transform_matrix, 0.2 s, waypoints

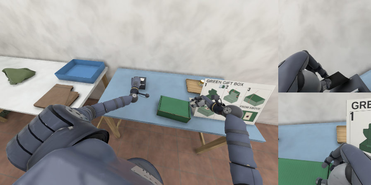R 636 -38 140, -10 64 -76, 99 16 0, 13, tips 15 25 125, 15 64 126, 6 43 75, -10 40 66, -21 39 60. L 639 413 129, 75 40 -53, -47 -24 -85, 0, tips 15 -39 123, 17 -50 125, 7 -44 65, -10 -41 58, -21 -41 53. Base. Head 35 48. Camera 114 45 675, 55 38 -74, 57 -82 0
right matrix: -0.127 0.986 -0.105 0.636 0.751 0.165 0.639 -0.038 0.647 0.003 -0.762 0.140; gripper: 0.013; thumb: 0.015 0.025 0.125; index: 0.015 0.064 0.126; middle: 0.006 0.043 0.075; ring: -0.010 0.040 0.066; little: -0.021 0.039 0.060
left matrix: 0.465 -0.469 0.751 0.639 -0.885 -0.245 0.395 0.413 -0.002 -0.848 -0.529 0.129; gripper: 0.000; thumb: 0.015 -0.039 0.123; index: 0.017 -0.050 0.125; middle: 0.007 -0.044 0.065; ring: -0.010 -0.041 0.058; little: -0.021 -0.041 0.053
base: 0.000 0.000 0.000
head: 0.610 0.839

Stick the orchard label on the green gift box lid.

right matrix: -0.127 0.986 -0.105 0.636 0.752 0.165 0.639 -0.038 0.647 0.002 -0.762 0.140; gripper: 0.006; thumb: 0.016 0.029 0.124; index: 0.016 0.058 0.125; middle: 0.006 0.043 0.074
left matrix: 0.465 -0.469 0.751 0.646 -0.885 -0.245 0.396 0.416 -0.002 -0.849 -0.529 0.151; thumb: 0.016 -0.048 0.121; index: 0.018 -0.039 0.121; middle: 0.007 -0.045 0.063; ring: -0.011 -0.042 0.057; little: -0.021 -0.042 0.051
